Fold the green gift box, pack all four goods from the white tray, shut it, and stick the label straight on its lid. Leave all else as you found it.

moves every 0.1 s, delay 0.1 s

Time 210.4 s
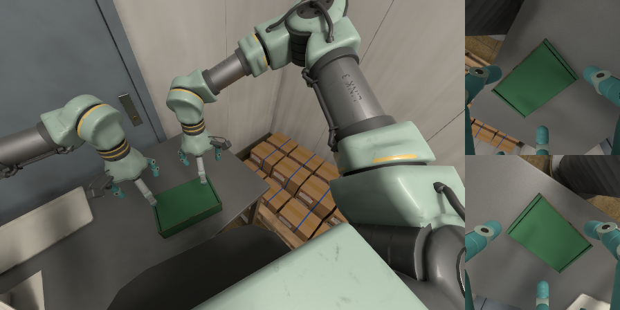C548 R478611336503600494425498434106t500439647i553531646m447530647e540521343 L438611314503600494404501473106t500561646i553470647m447469646e383556272

hold
hold
hold
R501495506499499502500t500503500i498499500 L477495490501504502500t500498500i498501500m502501500
R501493514498497505500t500511500i491495500m507496499 L453494482501507505500t500490500i491505500m509505500
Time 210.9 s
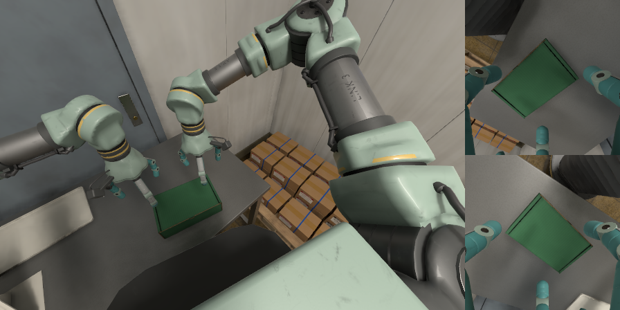C548 R478611336503600494425498433105t500439647i553531646m447530647e540521343 L437611314503600494404501474105t500561646i553470646m447469646e383556271

R501491521498496507500t500512500i489494500m509495499 L431492474502510507500t500488500i489506500m511506500
R500490523497495508500t500509500i490494500m510495500 L423492471502511508500i489506500m511506500
R501489523498496508500i490494500m511494500 L422492470502512509500t500495500i489506500m510506500
R501489524497495508500t500503500i490494500m511494500 L422492470501512509500t500497500i490506500m510506500
R502490524498495508500t500505500i490494500m510494500 L422492471501512509500t500494500i496502500m504503500
